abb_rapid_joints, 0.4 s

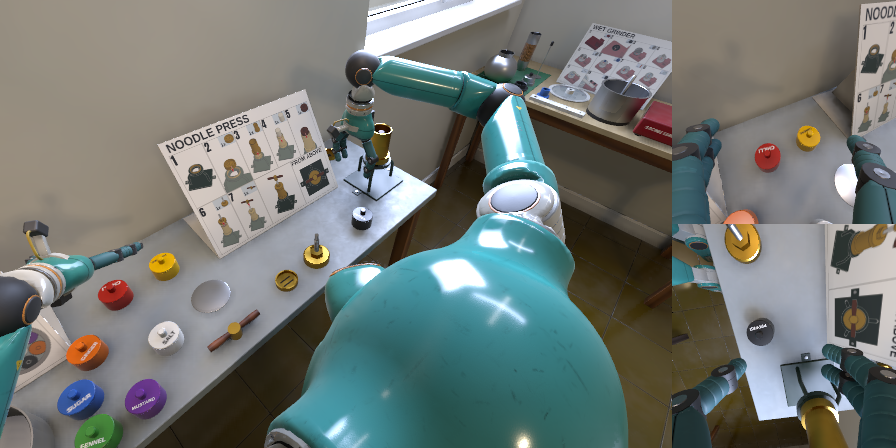R joints 73 79 -47 106 95 -100 49, 438 -329 180, 0 -1 -100, 100 -8 0, 78, tips 0 -48 145, 12 47 147, -12 47 146. L joints 39 63 -12 118 -118 63 -73, 552 246 198, 71 -38 -60, -47 -88 0, 126, tips 0 75 145, 12 -74 147, -12 -74 147. Torso joints 475. Base. Camera -2 208 691, 46 -51 -73, -71 -71 5
T_ROB_R: MoveAbsJ [73.0,79.4,-47.3,106.2,95.4,-99.9,48.9], vmax, fine, tool0;
T_ROB_R: g_MoveTo 77.6;
T_ROB_R: Set_thumb [0.0,-47.8,145.0];
T_ROB_R: Set_index [11.5,47.0,146.5];
T_ROB_R: Set_middle [-11.5,46.9,146.3];
T_ROB_L: MoveAbsJ [38.5,63.3,-11.6,117.6,-118.2,63.3,-73.2], vmax, fine, tool0;
T_ROB_L: g_MoveTo 126.1;
T_ROB_L: Set_thumb [0.0,75.1,145.4];
T_ROB_L: Set_index [11.5,-74.1,146.5];
T_ROB_L: Set_middle [-11.5,-74.1,146.5];
Set_torso [475.1];
Set_base [0.0,0.0,0.0];

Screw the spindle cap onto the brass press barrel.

T_ROB_R: MoveAbsJ [71.0,73.3,-50.7,114.1,90.9,-95.7,24.5], vmax, fine, tool0;
T_ROB_R: g_MoveTo 78.2;
T_ROB_R: Set_thumb [0.0,-48.1,145.0];
T_ROB_R: Set_index [11.5,47.4,146.5];
T_ROB_R: Set_middle [-11.5,47.2,146.3];
